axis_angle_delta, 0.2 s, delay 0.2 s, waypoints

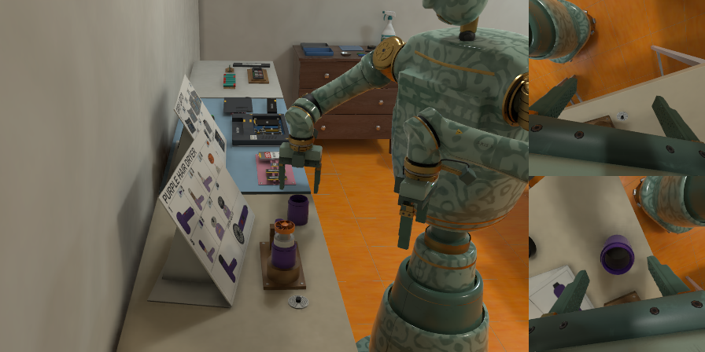R 369 -226 110, 0 0 -100, -75 66 0, 85. L 394 242 223, 0 0 -100, 85 52 0, 110. Base. Camera 1128 947 780, -44 -80 -42, -88 48 2

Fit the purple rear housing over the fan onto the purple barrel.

right position: 0.0 0.0 -4.0; rotation: -0.01 -0.03 -1.00 0.9
left position: 0.0 0.0 0.0; rotation: 0.00 -0.05 1.00 0.1
base: 0.0 0.0 0.0
